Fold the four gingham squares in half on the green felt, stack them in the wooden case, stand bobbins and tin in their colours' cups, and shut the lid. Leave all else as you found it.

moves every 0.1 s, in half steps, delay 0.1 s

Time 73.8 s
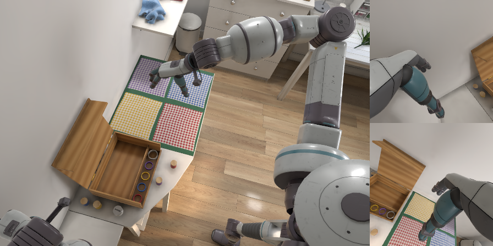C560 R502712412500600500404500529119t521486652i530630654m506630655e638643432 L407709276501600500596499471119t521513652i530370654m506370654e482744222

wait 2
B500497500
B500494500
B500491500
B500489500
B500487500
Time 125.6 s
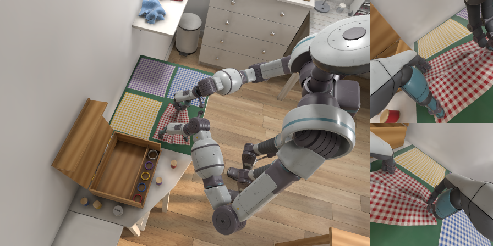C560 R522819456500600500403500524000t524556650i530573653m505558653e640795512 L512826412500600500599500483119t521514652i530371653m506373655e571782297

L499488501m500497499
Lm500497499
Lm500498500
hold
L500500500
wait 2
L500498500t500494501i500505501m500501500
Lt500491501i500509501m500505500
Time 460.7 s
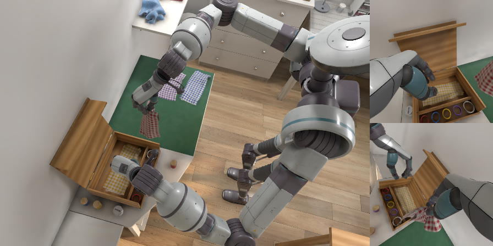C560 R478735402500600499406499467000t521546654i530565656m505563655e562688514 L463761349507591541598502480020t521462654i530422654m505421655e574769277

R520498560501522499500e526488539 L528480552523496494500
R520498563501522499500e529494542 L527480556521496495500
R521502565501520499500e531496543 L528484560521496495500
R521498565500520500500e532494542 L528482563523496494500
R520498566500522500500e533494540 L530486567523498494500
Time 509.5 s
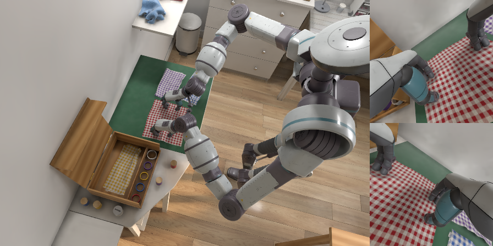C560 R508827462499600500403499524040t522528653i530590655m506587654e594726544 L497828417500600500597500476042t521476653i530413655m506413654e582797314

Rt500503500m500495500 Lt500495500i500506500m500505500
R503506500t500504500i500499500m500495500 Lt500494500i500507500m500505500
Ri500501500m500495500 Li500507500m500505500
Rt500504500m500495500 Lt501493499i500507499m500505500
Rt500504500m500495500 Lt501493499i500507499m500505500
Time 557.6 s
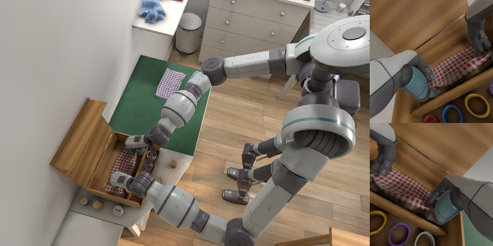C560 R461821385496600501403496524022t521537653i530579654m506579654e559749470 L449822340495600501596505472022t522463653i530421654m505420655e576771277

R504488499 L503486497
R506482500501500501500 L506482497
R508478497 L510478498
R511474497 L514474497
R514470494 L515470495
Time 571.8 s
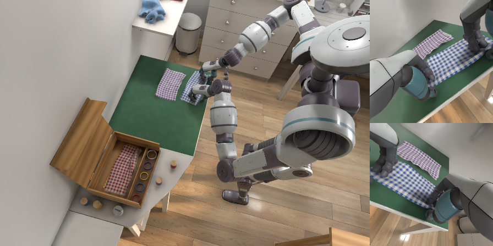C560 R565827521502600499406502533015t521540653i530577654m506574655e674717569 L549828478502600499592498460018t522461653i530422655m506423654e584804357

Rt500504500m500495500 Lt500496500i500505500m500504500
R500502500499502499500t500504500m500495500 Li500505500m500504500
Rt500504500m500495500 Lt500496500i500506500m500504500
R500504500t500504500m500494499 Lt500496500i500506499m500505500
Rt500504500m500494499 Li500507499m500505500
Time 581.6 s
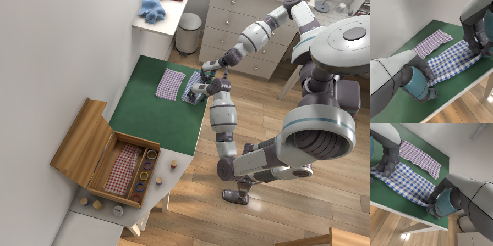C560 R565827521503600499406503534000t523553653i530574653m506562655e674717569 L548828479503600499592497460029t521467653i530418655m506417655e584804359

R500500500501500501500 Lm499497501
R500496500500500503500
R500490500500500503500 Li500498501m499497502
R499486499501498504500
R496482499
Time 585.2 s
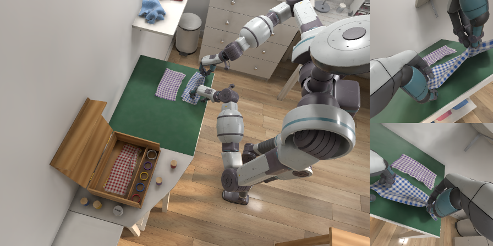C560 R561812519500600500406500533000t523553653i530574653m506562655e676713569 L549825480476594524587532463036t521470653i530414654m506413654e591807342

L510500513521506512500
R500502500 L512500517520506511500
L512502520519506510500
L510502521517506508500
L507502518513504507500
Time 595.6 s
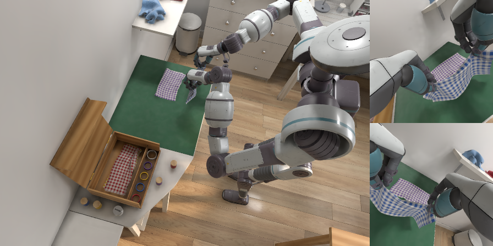C560 R546786512487599504406486531000t523553653i530574653m506562655e670712570 L533789474489599506590512458000t521453655i530435656m506439655e569796360

R473482474501498501500 L471474469500498503500e480488478
R470482471501498501500 L468478467501498504500e481490473
R468484470501498504500e458510498 L468480464501496504500e487492471
R468486467501498504500 L468482461
R467486465501498504500 L467480460501496504500
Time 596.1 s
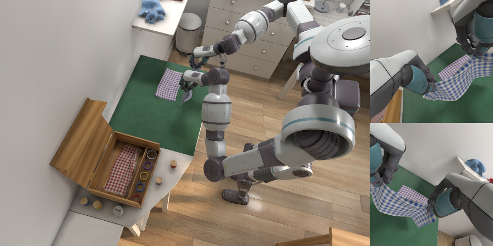C560 R539781505484599505406483528000t523553653i530574653m506562655e660715570 L526783466486599506591516461000t521453655i530435656m506439655e565793353

R468492464 L467486457
R468494464500498503500 L465490455501498504500
R471494467500498503500 L467492460
R475496471 L471496464501498501500
R483498478501498501500 L480496472501498501500e494494472
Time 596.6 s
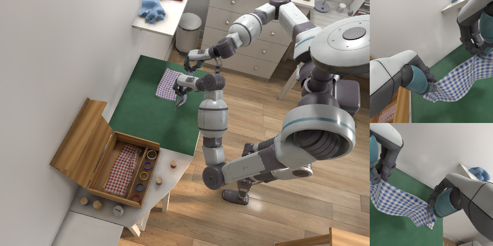C560 R531779496482598505406481527000t523553653i530574653m506562655e648720568 L517780455483598507591519463000t521453655i530435656m506439655e564792344

R487500485 L485500480
R493500493 L493500490
R497500497 L496500496
R500500500
hold
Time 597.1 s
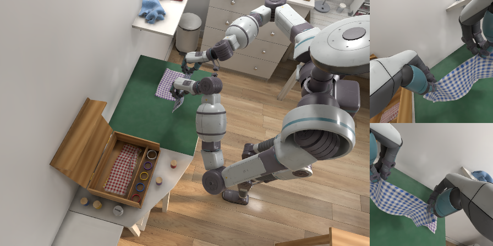C560 R528779493481598505405481526000t523553653i530574653m506562655e645722567 L514779451482598508591519463000t521453655i530435656m506439655e563792341

hold
hold
hold
hold
hold
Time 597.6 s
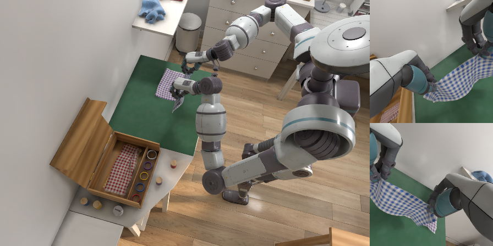C560 R528779493481598505405481526000t523553653i530574653m506562655e645722567 L514779451482598508591519463000t521453655i530435656m506439655e563792341

hold
hold
R496498496 L497498494
R491496492 L493496490
R484494482500498503500 L487494482501498501500
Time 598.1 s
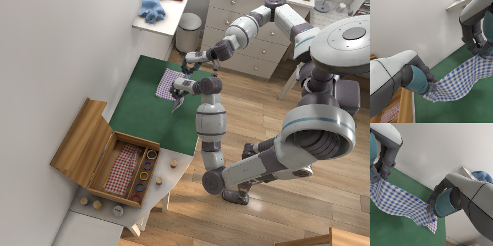C560 R528779492481598505405481526000t523553653i530574653m506562655e644722567 L514779451482598508591519463000t521453655i530435656m506439655e563792340

R478492476e469504492 L480492475500498503500
R472490468e455506490 L474490467
R465486461500500503500e445510486 L467486460500500503500
R464488454501498504500 L464488454503498503500
R461486451 L462484453503498503500
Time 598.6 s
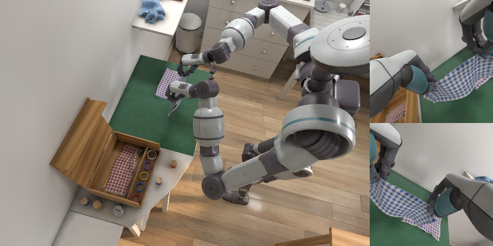C560 R520776484479598505406478525000t523553653i530574653m506562655e633725563 L507776442480598508591522465000t521453655i530435656m506439655e562790333

R459484453501498504500 L462484450501498504500
R458486451 L462486450e493482452
R461488451501498504500 L462488450500498503500e496482449
R459488450 L462486450501498504500e496482452
R461490451501498504500 L464490448
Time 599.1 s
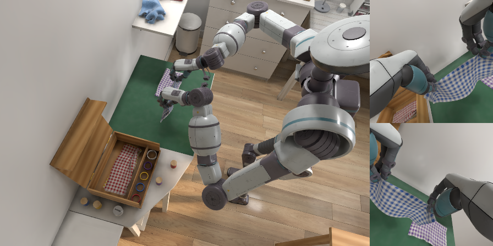C560 R510772471476597506406475523000t523553653i530574653m506562655e617728557 L497772429477597509591525466000t521453655i530435656m506439655e561786321

R461492448e441510469 L464492448501498504500
R461490448501498504500e443506467 L461490448
R461490448e443506464 L462490447501498504500
R461496448500498503500e444512463 L464496446
R461496448e444510463 L462494447
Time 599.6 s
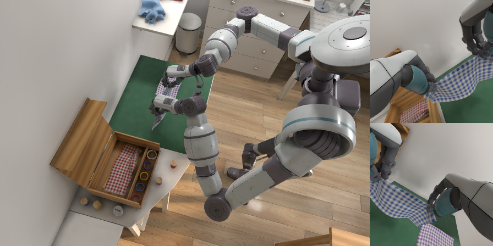C560 R500770458473596506406473521000t523553653i530574653m506562655e603731548 L488770416474596509591528468000t521453655i530435656m506439655e562782309

R462496447500498503500 L462494447501498501500
R461494446 L464494446
R461492446 L464494446
R461494446e447502454 L462496444
R461496446501498501500e450500454 L464496443499498501500
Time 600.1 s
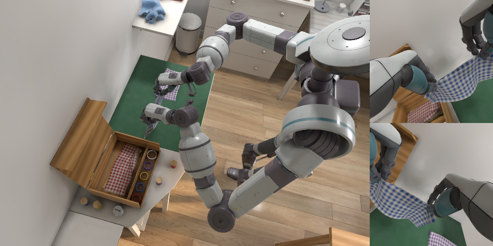C560 R490769444472596506406472521000t523553653i530574653m506562655e589733537 L478769402473596509591528469000t521453655i530435656m506439655e564778298

R461496446e451500453 L465496444
R462498444e452504451 L464496443
R462496444e454502450 L462498444501500501500
R461496443500498503500e457502450 L462496441501498501500
R461496443e459500450 L464496443
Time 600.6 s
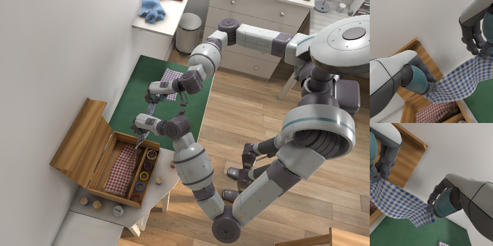C560 R480768430472596506406471519000t523553653i530574653m506562655e577733524 L469768387472596509591529470000t521453655i530435656m506439655e566772288

R462498444e461502448 L464500443
R462498444e462500447 L462500444501498501500
R462500444e462500447 L462500444
R461500443e464500446 L464498443
R461502440500498503500e465502441 L462502439
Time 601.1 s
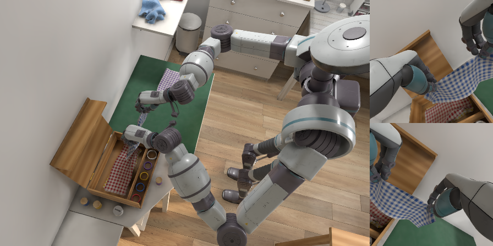C560 R470768415471596506406471519000t523553653i530574653m506562655e567733510 L460768373472596509591529471000t521453655i530435656m506439655e568767280

R459502436e466502437 L459502436500500503500
R459506433e466502431 L459506433
R458508432e468502430 L459508433
R459510433500500503500e469500431 L459508436
R462512439e475500434 L461512440501500501500
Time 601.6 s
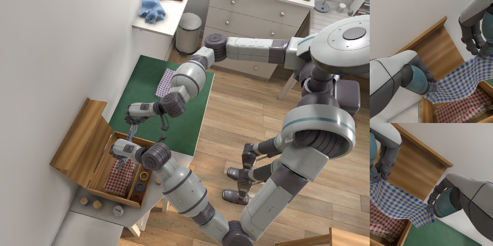C560 R460769398470595506406470518000t523553653i530574653m506562655e558733493 L449769356471595509591530471000t521453655i530435656m506439655e571761272

R464512448e479502441 L464514448
R464512457500500503500e485502449 L464514457500500503500
R467520471e489506459 L467522471500500503500
R469524481499500504500e494508469 L469524481501500504500
R470534491500500506500 L473534491501500504500
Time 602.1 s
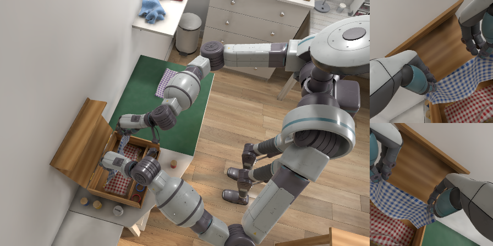C560 R450774388468595506407468518000t523553653i530574653m506562655e555734480 L440774346469595510590533471000t521453655i530435656m506439655e572760270

R473546493500500506500 L474544495501500504500
R477548498500500506500 L476546499501500504500
R482542499 L479540499
R487530502500500503500 L486530500500498503500
R493520502e501502496 L493518502
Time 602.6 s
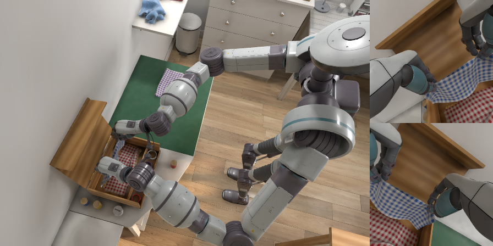C560 R445784387466594507408465518000t523553653i530574653m506562655e555739476 L435784345467594511589535471000t521453655i530435656m506439655e572764274

R497510500 L497510503
L499502501
R500502500
hold
hold
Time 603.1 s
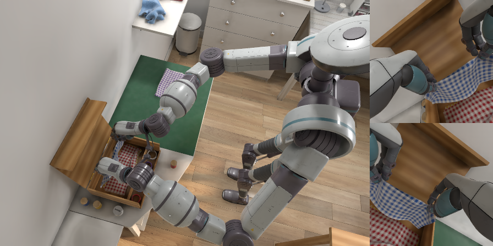C560 R445785388465594507408465518000t523553653i530574653m506562655e555739475 L434785346467594511589535472000t521453655i530435656m506439655e572765274

hold
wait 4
R499500501501500501500 L497502500
R496502501500500503500 L496504501500502503500
R493504502501500504500 L493506502501502504500
R489508503500500506500 L492510503503500506500
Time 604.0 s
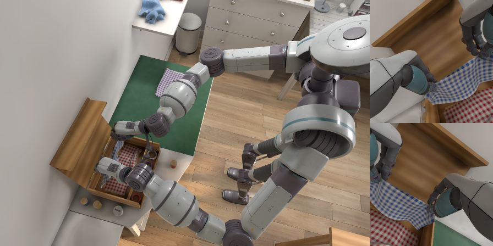C560 R444785388464593507409464518000t523553653i530574653m506562655e555739475 L434785346465593511589536471000t521453655i530435656m506439655e572765275

R486512503502500507500 L486514503502500507500
R483518503502500510500 L485520505503500508500
R483520503503500511500 L483524503503500508500
R483524506503502511500 L485528505503502508500
R483528506502502510500 L483528503502502510500
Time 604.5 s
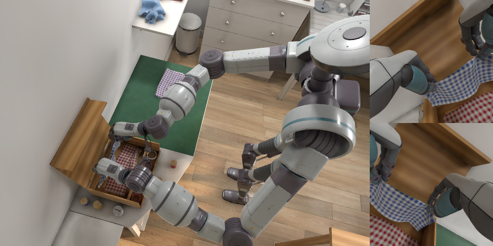C560 R440789389457590508412457517000t523553653i530574653m506562655e556742473 L430790347460591513586542472000t521453655i530435656m506439655e573769278

R483532506502500507500e501512490 L485530505503500508500
R486534506501500504500e501508490 L483536506503500506500
R492530503 L485538507501500504500
R506526497500500497500 L492532503
R518524495498502493500 L503530500499502499500
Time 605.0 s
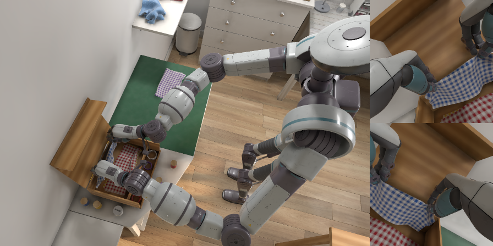C560 R437797390454588510414453518000t523553653i530574653m506562655e557745471 L425798348455588515584547472000t521453655i530435655m506439655e573773282

R524518495497502492500 L513524496497502494500
R523518494498502490500 L520520494497500492500
R523520494498500490500 L524522495497500489500
R521520493497500489500 L520520494497502489500
R520518494497502489500 L518518493496502490500
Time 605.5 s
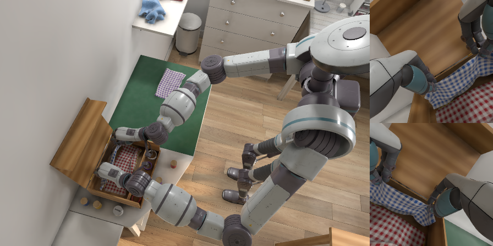C560 R443802388461592509410460519000t523553653i530574653m506562655e558748471 L430804347461591513586541470000t521453655i530435656m506439655e575772280

R520518494498502490500e500502497 L520520494496502490500
R521518493498502490500 L521520495497502489500
R520518494497502489500 L518518495497502489500
R520518494497502489500 L518518495497502489500
R520518494497500489500 L520518494497502489500
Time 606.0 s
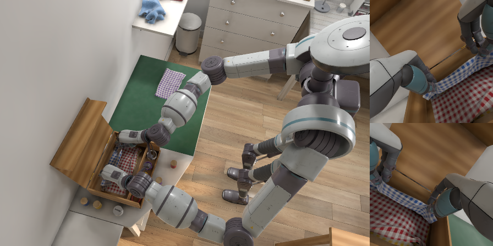C560 R448807387470595507407469522000t523553653i530574653m506562655e559749470 L435809346469595511589533468000t521453655i530435656m506439655e575770277

R520518494497500489500 L520518494494502489500
R520518494497502489500 L520518494494502489500
R520518494497502489500 L518518495496502487500
R518518495497502489500 L518518495497500489500
R518516495497500489500 L518516495497500489500
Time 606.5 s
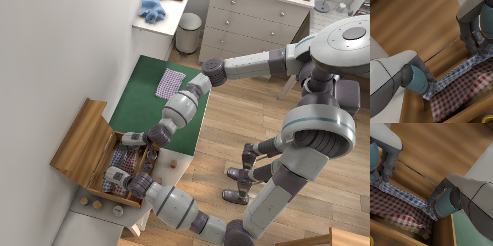C560 R454812385479598505405479523000t523553653i530574653m506562655e560751470 L440814344479597508591522465000t521453655i530435656m506439655e575768275

R520518494497500489500e500502500 L518518495496502487500
R518516495498500490500 L517514494496502487500
R515516495498502490500 L515514495494502489500
R515514495498502490500 L514512497496500490500
R513510496497502492500 L511508497497500492500
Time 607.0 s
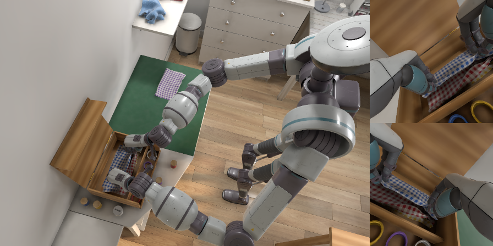C560 R458816384488599503404488525000t523553653i530574653m506562655e560753469 L445818343489599504592512464000t521453655i530435656m506439655e574766274

R508508497 L508506497
R504506499500500497500 L506504497499502496500
hold
L500500500
hold
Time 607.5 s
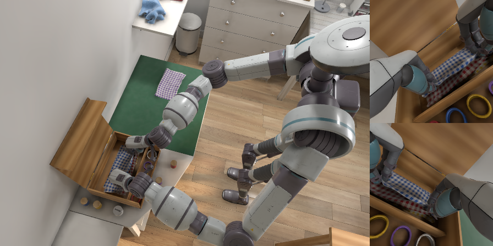C560 R460817383492600502404491525000t523553653i530574653m506562655e561753469 L447819342493600503593508463000t521453655i530435656m506439655e574766274

hold
R501500501
hold
Li500508497
Rt499502499i500499500m500500499 Lt501491497i500500499m500499499
Rt498493500i500501501m500508500 Lt500501498i500494500m500490500
Rt498486500i500503501m500511499 Lt500507499i499488501m500484501
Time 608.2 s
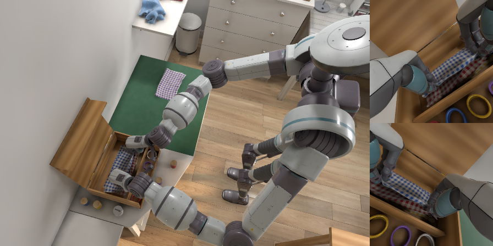C560 R460818384492600502404491525000t523554653i530574654m506563655e561753469 L447819342493600503593508463000t521453655i530436655m506438654e574766274

Rt498484501m500514500 Lt500509499i499494498m500486500
Rt499490501 Li500490499m500492500
Li500495499
hold
hold
